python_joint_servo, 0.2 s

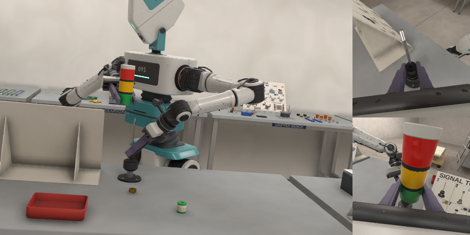R joints 54 16 -61 131 34 -64 32, 372 162 281, 39 85 -34, 91 -42 0, 54. L joints 98 85 -115 112 -54 48 -67, 413 262 105, 20 -67 -72, -96 -29 0, 29. Torso joints 352. Base. Camera 1518 1425 514, -74 -65 -16, -67 74 11
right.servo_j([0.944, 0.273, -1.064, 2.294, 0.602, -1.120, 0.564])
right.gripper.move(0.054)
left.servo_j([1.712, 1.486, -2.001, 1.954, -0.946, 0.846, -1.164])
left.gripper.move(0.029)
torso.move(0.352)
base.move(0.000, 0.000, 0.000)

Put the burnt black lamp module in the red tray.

right.servo_j([0.945, 0.273, -1.063, 2.295, 0.602, -1.122, 0.565])
right.gripper.move(0.044)
left.servo_j([1.743, 1.503, -1.962, 1.971, -0.955, 0.901, -1.114])
left.gripper.move(0.000)
